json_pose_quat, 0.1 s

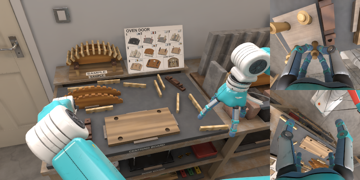R 353 22 1112, 0 0 -100, 0 100 0, 126, tips 0 -73 123, 72 0 123, 0 72 123, -72 0 123. L 460 565 872, 3 1 -100, 64 -77 1, 19, tips 0 16 124, 16 0 124, 0 -16 124, -16 0 124. Base. Camera -22 353 1551, 76 -8 -64, -8 -100 3
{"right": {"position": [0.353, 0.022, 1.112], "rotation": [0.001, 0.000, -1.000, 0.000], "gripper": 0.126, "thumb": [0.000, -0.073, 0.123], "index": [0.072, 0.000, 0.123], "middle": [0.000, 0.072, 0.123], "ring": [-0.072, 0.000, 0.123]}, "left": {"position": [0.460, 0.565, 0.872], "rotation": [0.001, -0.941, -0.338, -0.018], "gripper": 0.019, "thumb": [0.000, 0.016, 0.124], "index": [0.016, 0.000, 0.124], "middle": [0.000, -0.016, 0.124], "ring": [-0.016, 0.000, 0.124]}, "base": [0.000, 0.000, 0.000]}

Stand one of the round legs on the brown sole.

{"left": {"position": [0.459, 0.565, 0.871], "rotation": [0.001, -0.941, -0.337, -0.017], "gripper": 0.000, "thumb": [0.000, -0.011, 0.104], "index": [-0.020, 0.000, 0.093], "middle": [0.000, 0.020, 0.093], "ring": [0.020, 0.000, 0.093]}}
